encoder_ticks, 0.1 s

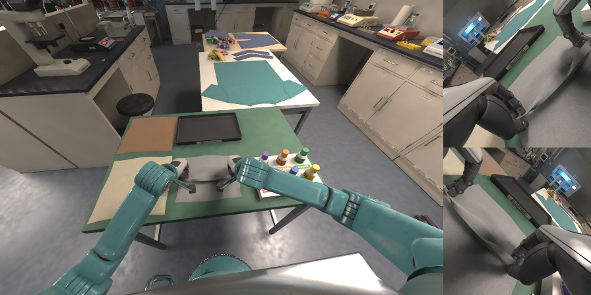R joints 38 29 -60 121 8 -90 62, 437 -95 814, 1 0 -100, 100 4 1, 3, tips 16 37 123, 21 52 124, 4 58 125. L joints 20 13 -35 119 0 -87 29, 450 94 814, 1 0 -100, -99 17 -1, 7, tips 16 -35 123, 21 -54 124, 4 -60 124. Torso joints 283. Base. Head -8 50. Camera 153 -11 1334, 64 -9 -77, -14 -99 0
2480,2377,1362,3422,2133,1021,2756,3,16,37,123,21,52,124,4,58,125,2277,2202,1651,3398,2053,1058,2380,7,16,-35,123,21,-54,124,4,-60,124,283,0,0,2048,1958,2616

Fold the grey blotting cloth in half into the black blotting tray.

2479,2378,1363,3420,2136,1021,2756,0,17,49,118,20,43,120,4,52,123,2275,2202,1650,3395,2052,1059,2379,0,17,-46,119,20,-45,121,4,-57,123,283,0,0,2048,1956,2616
